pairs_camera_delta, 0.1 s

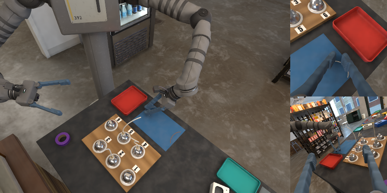R -335 1 721, 99 10 6, -6 91 -41, 124. L 14 67 889, -65 46 61, 4 -78 63, 15. Camera 756, 4 -62 -78

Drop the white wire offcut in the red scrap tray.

R: position x=+0 y=+0 z=+0 | L: position x=+1 y=+0 z=+2 rotation rx=+0.1 ry=-0.9 rz=-1.2 grip=+1
